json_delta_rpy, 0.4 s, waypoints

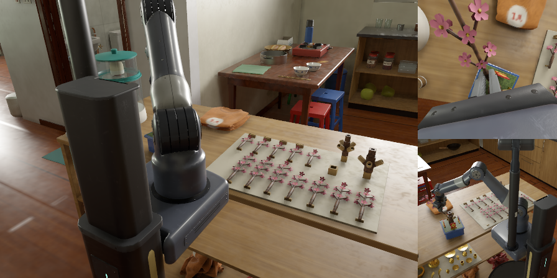R 525 392 970, 28 2 -96, 46 -88 12, 11. Base. Camera -543 -474 1449, 76 48 -44, 52 -85 -3

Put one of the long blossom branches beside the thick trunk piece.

{"arm": {"position": {"x": -9.2, "y": -6.0, "z": -8.6}, "rotation": {"roll": -0.1, "pitch": -0.1, "yaw": 0.0}, "grip": 0.00}, "base": {"forward": 0.1, "left": 0.1, "turn_left": 0.0}}
